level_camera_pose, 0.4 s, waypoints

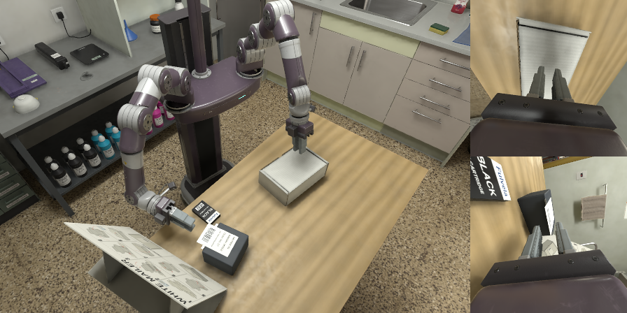R -162 910 516, 88 13 -46, 12 -99 -6, 30. L 236 854 809, 12 97 -20, 61 -23 -76, 19. Base. Camera 993, -1 74 67, 100 1 0
R460727379588513454512401494030 L559714452512597480561477424019 B500500500

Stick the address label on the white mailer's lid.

L565706441516594470561466428000
